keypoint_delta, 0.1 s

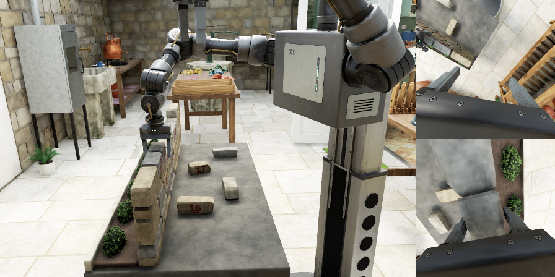R -207 476 1234, 1 100 2, -100 1 0, 76. L -38 31 835, 0 100 0, 35 0 -94, 110. Base. Camera 702, -1 32 95, 100 3 0

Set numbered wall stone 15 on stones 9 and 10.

R500494499 L499500500 B500500500
